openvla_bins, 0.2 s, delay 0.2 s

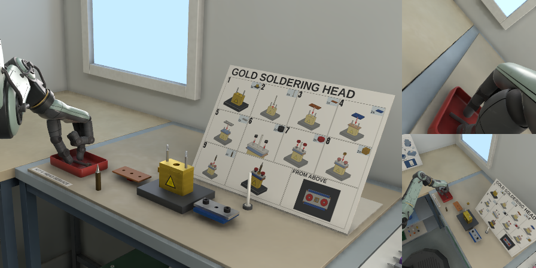R -327 56 1302, 13 96 24, 64 -27 72, 4, tips 19 40 149, 21 73 151, 8 53 87, -13 48 79. Camera 1360, 4 -95 -32

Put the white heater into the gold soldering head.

128 120 126 128 128 128 15 128 127 128 128 129 128 128 128 128 128 128 128
